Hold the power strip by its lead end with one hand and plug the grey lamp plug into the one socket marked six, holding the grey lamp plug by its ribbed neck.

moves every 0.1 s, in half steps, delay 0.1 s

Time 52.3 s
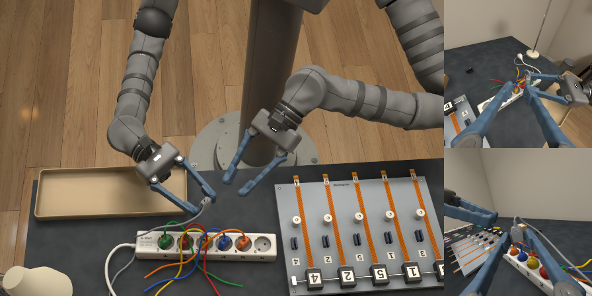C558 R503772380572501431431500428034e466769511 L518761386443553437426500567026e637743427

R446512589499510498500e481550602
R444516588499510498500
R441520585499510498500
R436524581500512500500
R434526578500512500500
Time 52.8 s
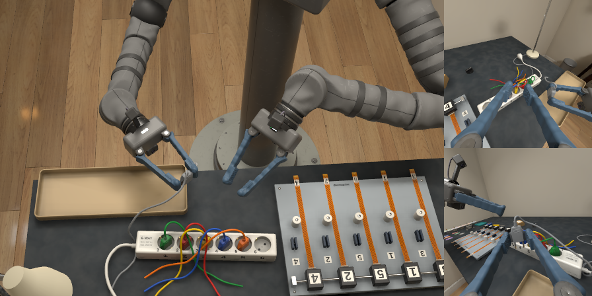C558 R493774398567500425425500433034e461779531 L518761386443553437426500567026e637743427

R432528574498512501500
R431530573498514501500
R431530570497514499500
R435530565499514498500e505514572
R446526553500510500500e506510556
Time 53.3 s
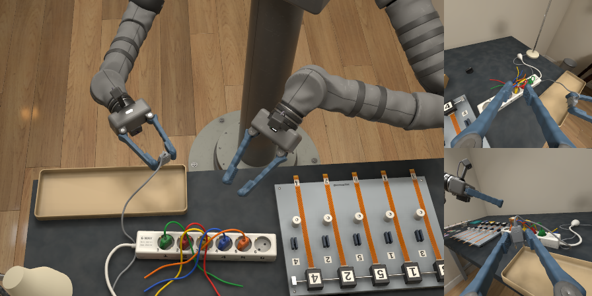C558 R479780413559500420420500441034e458783549 L518761386443553437426500567026e637743427

R461518538500508500500e505506540
R477512523
hold
hold
hold
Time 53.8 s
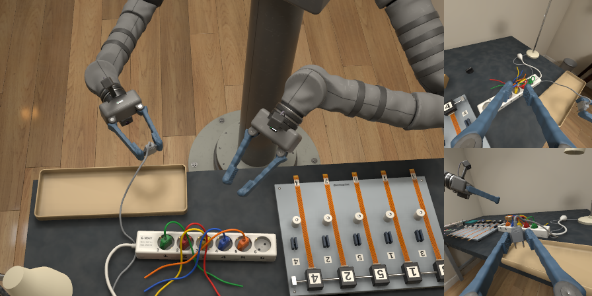C558 R470784422554500416416500446034e459785557 L518761386443553437426500567026e637743427

hold
R500500507
R498500516
R499500534
R497500550
R497502564
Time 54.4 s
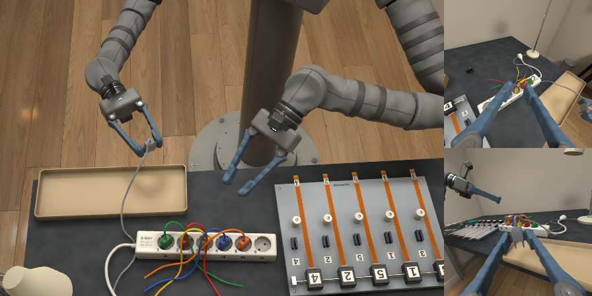C558 R470784424554500416416500446034e459785559 L517761386443553437426500567026e637743427

R496502570
R498502573
R497502574
R498502576
R497502574
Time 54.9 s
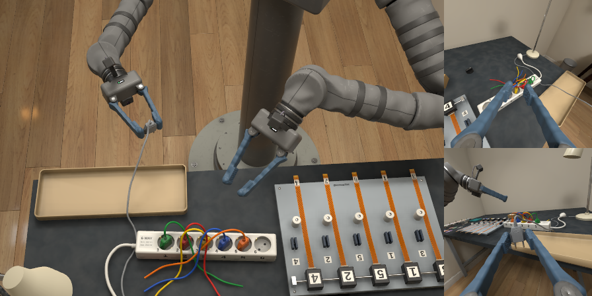C558 R469785438554500416416500446034e459785572 L518761386443553437426500567026e637743427

R497502574
R497502574
R496502573e515490565
R498502569
R498500554
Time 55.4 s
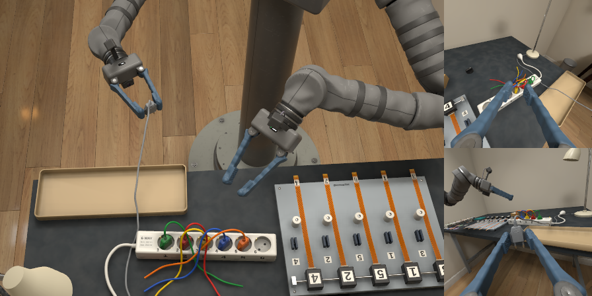C558 R468785453554500416416500446034e460783587 L518761386443553437426500567026e637743427

R498500540
hold
hold
R499500503
hold
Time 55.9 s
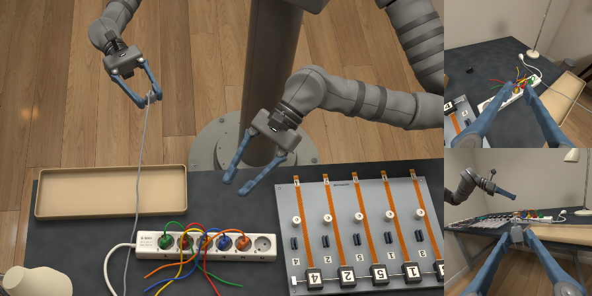C558 R468785460554500416416500446034e462781593 L518761386443553437426500567026e637743427

hold
R505498489
R511494473500498500500
R522488447500494500500
R531484421500492500500
R540480401500490500500
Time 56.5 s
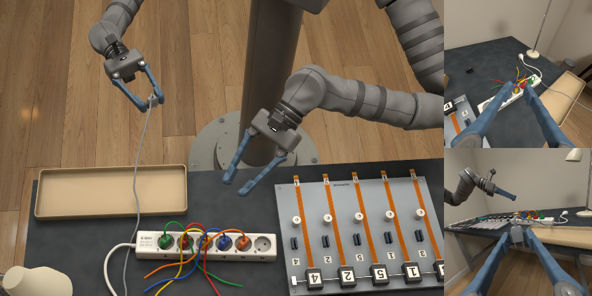C558 R470784455555500417417500445034e461782590 L517761386443553437426500567026e637743427

R545478391500490500500
R546478385500490500500
R547476384501492502500e492508380
R546476382501492502500e497502377
R546476382501492502500
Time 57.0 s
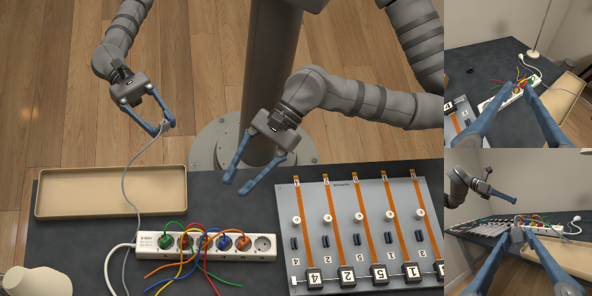C558 R479780433561499421421500439034e458785569 L517761386443553437426500567026e637743427

R546476382501490502500
R547476384502490499500
R549476386500490500500
R550480385500492500500
R553480385500492500500
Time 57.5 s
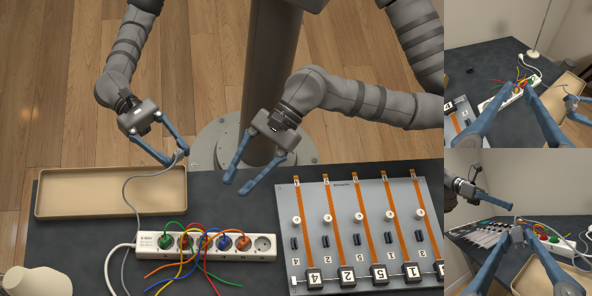C558 R487776413567499425425500433034e458782543 L518761386443553437426500567026e637743427

R556484386500492500500
R557486387500492500500
R558488389500492500500
R559490391500492500500
R556490397499494498500
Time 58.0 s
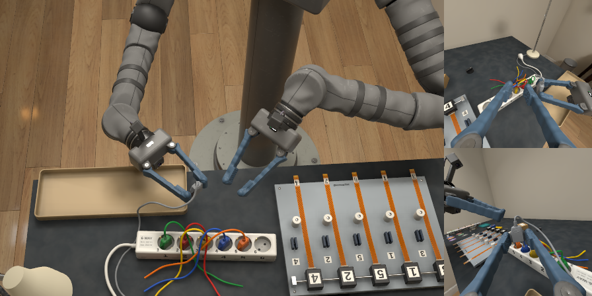C558 R500772388572498431431500428034e463774518 L517761386443553437426500567026e637743427

R548494417499494498500
R535496441
R521498467
hold
hold
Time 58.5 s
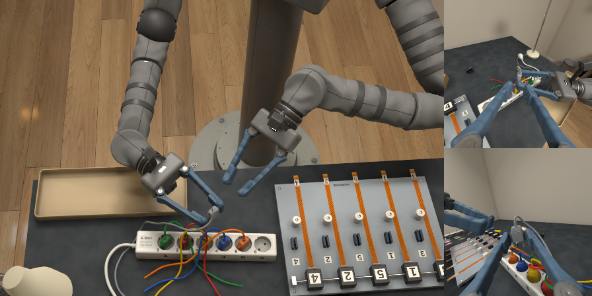C558 R508771374574497433433500426034e470762500 L517761386443553437426500567026e637743427

hold
hold
R492502510
R483502526500502500500e494528531
R468506553500504500500
R453506577500508500500
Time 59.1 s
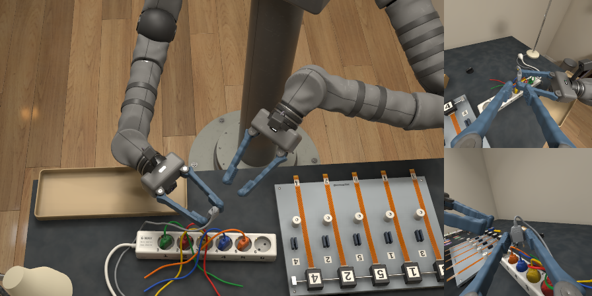C558 R507771375574497433433500426034e470763501 L518761386443553437426500567026e637743427

R446510599500508500500
R444512610499508498500
R451514617499508498500
R459516622497508499500
R468516625497508499500
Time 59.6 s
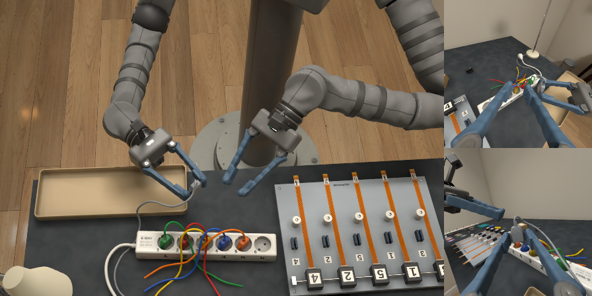C558 R497773393570498428428500430034e463776523 L518761386443553437426500567026e637743427

R475518628499506498500e496544635
R480520629499506498500e504536635
R483520629499506498500e506528635
R483520629500506500500e509520636
R484520627500506500500e512512634
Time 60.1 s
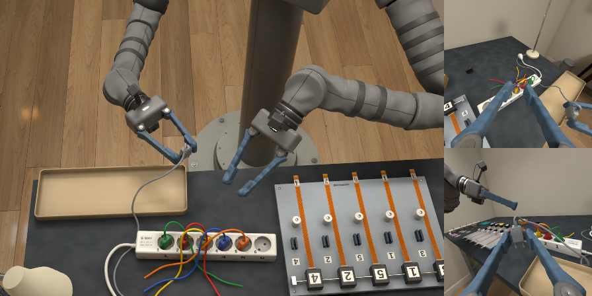C558 R491777418565497424424500435034e461785550 L518761386443553437426500567026e637743427

R489520620499506498500e515506627
R494518613e516500617
R500514601e519496603
R508510591500502500500
R516508581
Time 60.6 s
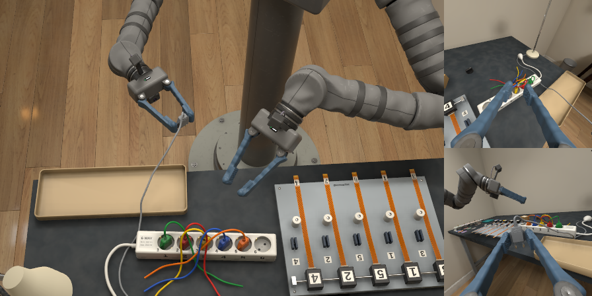C558 R489780442562497421421500438034e464786575 L518761386443553437426500567026e637743427

R518506574500500500500
R521504568
R520504562
R517502551
R513502537
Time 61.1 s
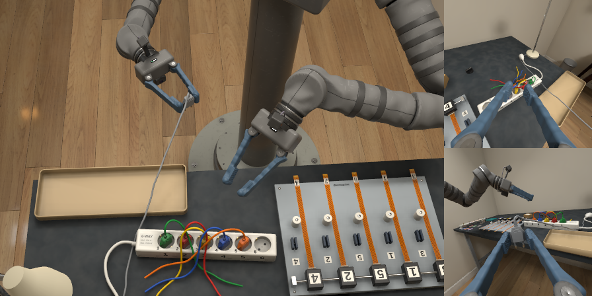C558 R492782457561498421421500439034e467784591 L518761386443553437426500567026e637743427

R507502522
hold
hold
hold
hold
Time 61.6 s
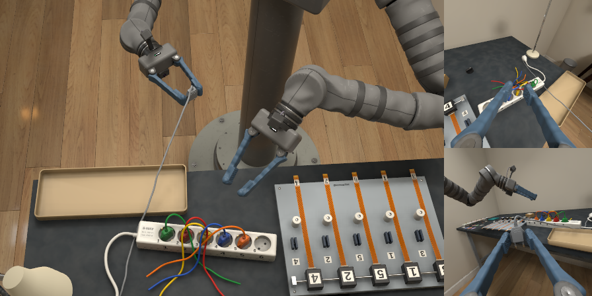C558 R493782462561497421421500439034e469783595 L518761386443553437426500567026e637743427

R504492492 L504500499
R512484482498500501500 L509500499502502499500
R526468463 L519498497502504499500
R538456446 L526498495500506500500
R548446432e500520432 L534496494500508500500
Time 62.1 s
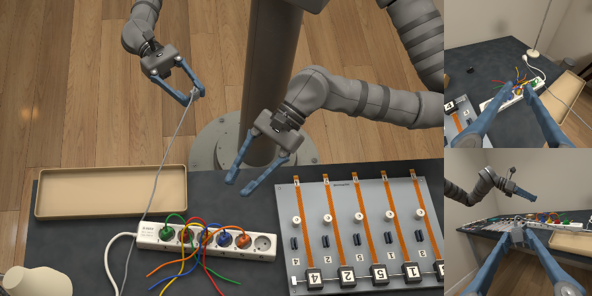C558 R496779458562497421421500438034e468784593 L519761385442553438427500568026e638741427

R553440424e500522421 L539496493500508500500
R552438419e501520412 L540496492501510502500
R550438416e501518405 L540496492501510502500
R545442412e503514400 L542496491501510502500
R541446410e505510393 L542496491500510500500
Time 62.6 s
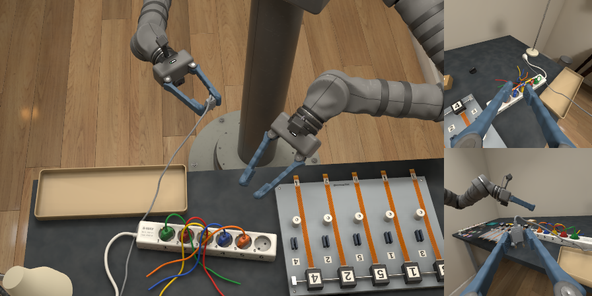C558 R505769445562497421421500438034e468787578 L526760384439553441430500572026e649733430

R535452405500500500500 L540498492500510500500
R530458398 L537498494500510500500
R525466394500498500500 L530498494
R520476393 L521498496
R516488391 L512498497
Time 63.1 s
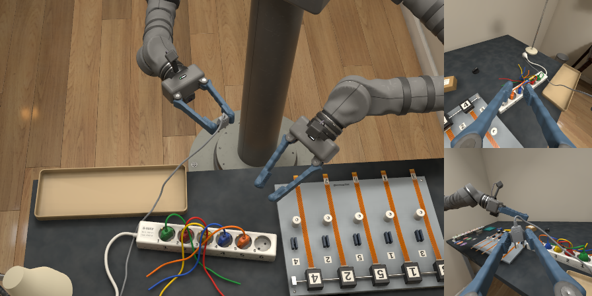C558 R513759423563497422422500437034e469788555 L534760383435553445435500576026e658721434

R510498390 L506498498500502500500
R508510389e517476400
R503522390501500502500e519474403
R501530391e523470405
R501534391500500500500
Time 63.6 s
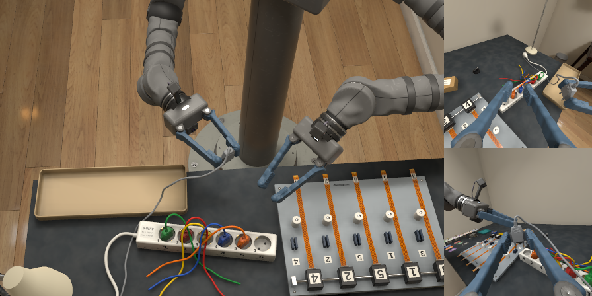C558 R515759401563497423423499437034e472784534 L535760382435553446436500577026e659719434

R510536392
R521536395
R534536400
R540532408500502500500
R536528428
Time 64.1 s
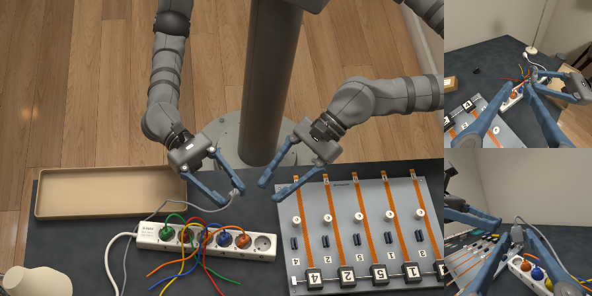C558 R518765382564496423423500436034e478777515 L535760382435553446436500577026e659719434

R528520448
R516514470500502500500
hold
hold
hold
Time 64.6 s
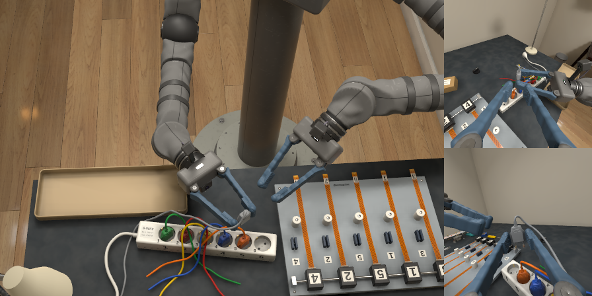C558 R524769372563496423423500437034e484771506 L535760382435553446436500577026e659719434

hold
L496502498
L490502492
L480502485
L471504478
L465504473
L462506468
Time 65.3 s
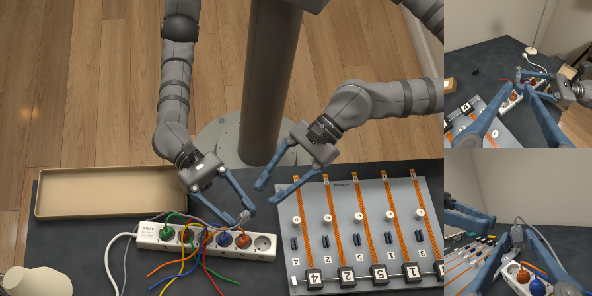C558 R524769372563496423423500437034e484771506 L533760381435553446436500577026e657722433

L459504467
L462506468
L468508473
L474510479
L480512485
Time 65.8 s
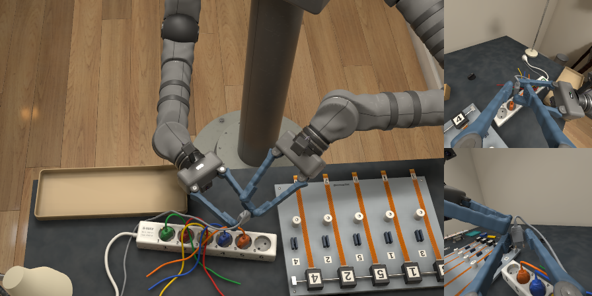C558 R524769372563496423423500437034e484771506 L525761374435553446436500577026e649729429

L484514487
L486510490
L490508492
hold
hold
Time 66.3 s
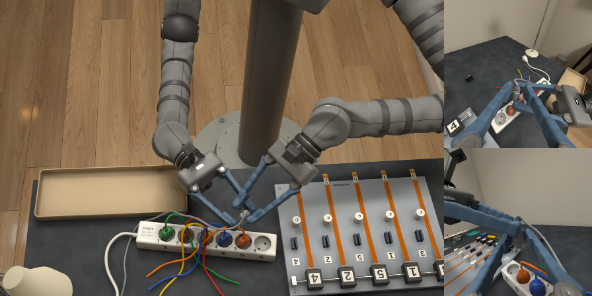C558 R524769372563496423423500437034e484771506 L522763372435553446436500577026e645733428

hold
hold
L500500500500502500474
hold
hold
L500500500500500500500
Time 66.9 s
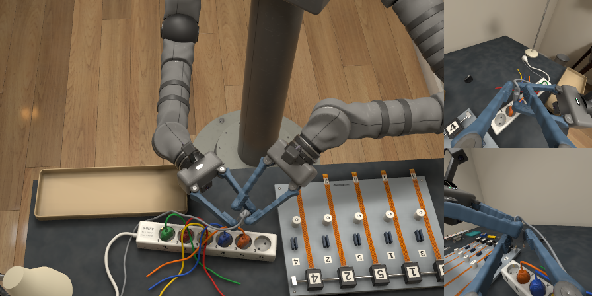C558 R524769372563496423423500437034e484771506 L522764371434553446437500577026e645733427

hold
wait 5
R502500499500500500512
hold
hold
hold
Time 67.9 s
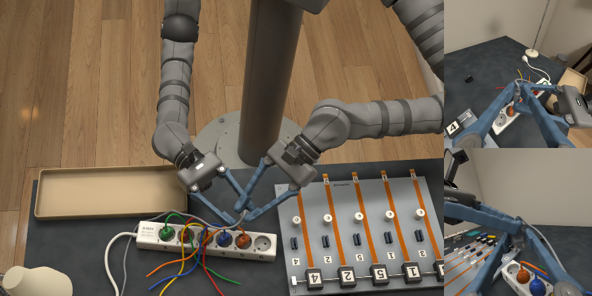C558 R524769372563495423423499437038e484771506 L522764371434553446437500577012e645733427

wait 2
R497500502
R493500507
R487500516
R478502529
R471504539
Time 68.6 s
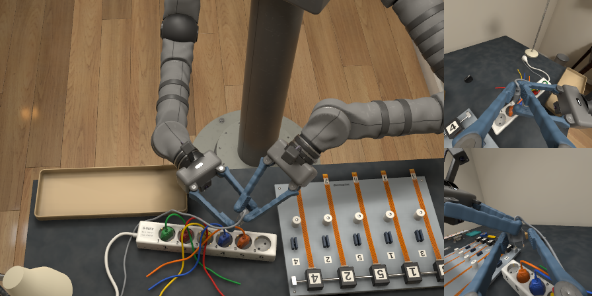C558 R523769373563495423423499437046e484771507 L522764371434553446437500577012e645733427

R465504545
R467502541e481522537
R475502531
R483500518
R492500510
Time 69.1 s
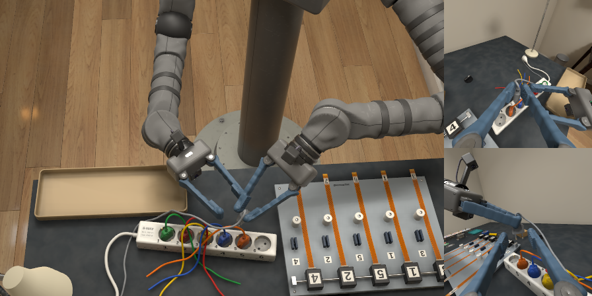C558 R517770380563496423423500437046e479776514 L522764371434553446437500577012e645733427

hold
hold
hold
hold
R492502510502498506522
R483502521504498514500 L503502501
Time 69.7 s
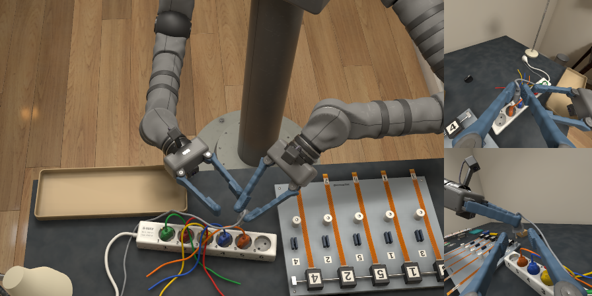C558 R516770381563495423423500437046e479777515 L522764371434553446437500577012e645733427

R468504536509496525500 L504502499
R457506543512494533500 L506504498
R453506538515492540500 L506504498
R455506526516492545500 L509506499
R457504512517492547500 L512506499
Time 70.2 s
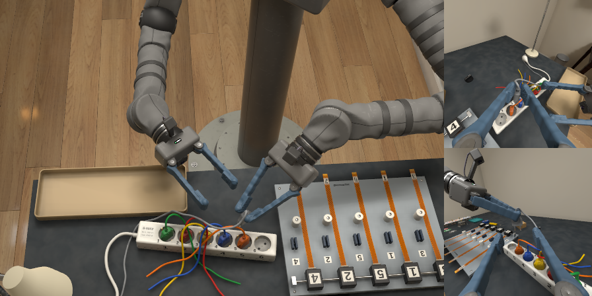C558 R510771387565510425425491434068e467776519 L522764371434553446437500577012e646733428

R457506505517492547500e425442474 L513508498497500499500
R455504501517492547500e433438468 L514508500
R456506498518492548500 L514510500
R456504498518492548500 L516508499
R456504498518492548500 L513508498
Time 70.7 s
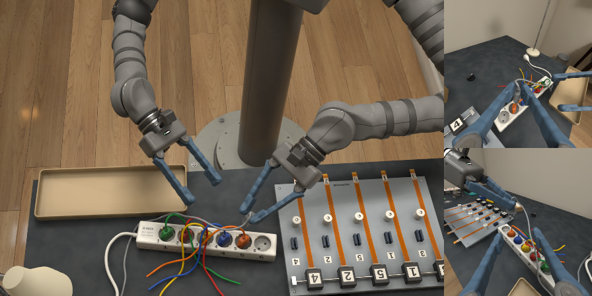C558 R502772389561539431434475429068e451765515 L525766371435553446437501577012e648732429

R454504500517494547500 L515508497
R454502500517494547500 L515510497
R454502500517494547500 L516510499
R454502500518492548500 L514508500497498499500
R454502500518492548500 L514508500
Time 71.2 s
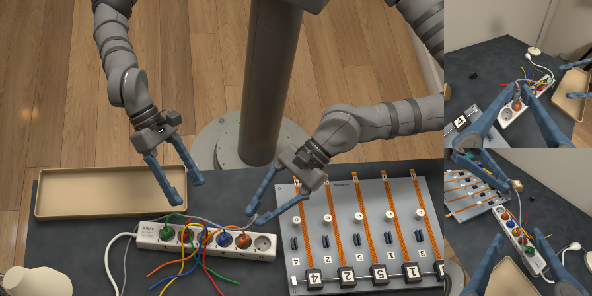C558 R494772389549561438446465423068e442750507 L527767371435552446437501577012e650730430

R454502500518492548500 L514508500
R455502501518494548500 L515510497
R454502500518494548500 L515508497
R454502500518494548500 L515508497
R457506497517492547500e517434457 L515508497
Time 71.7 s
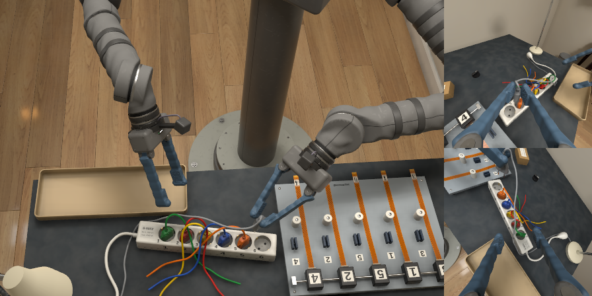C558 R484773388525582449465459416068e439734499 L531769371435552444436502577012e653729432

R461518492517492547500 L513508498
R465534487517492547500e538446453 L512508499498500501500
R472550483517494547500e552450448 L512506499
R476560478516494545500e561456447
R482554481512496535500e558466457 L507502500
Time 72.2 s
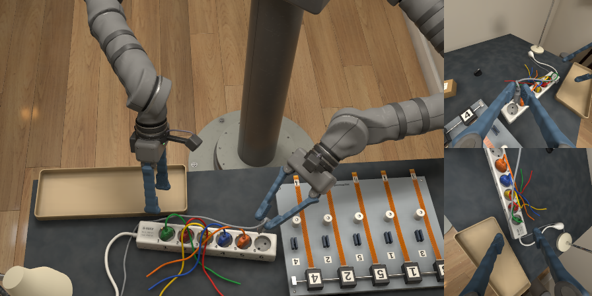C558 R476778387500591460483460410068e444722490 L533771370435552444436502577012e654728433

R487542484508496526500e545476467
R492524491506498516500 L503502501
hold
hold
hold
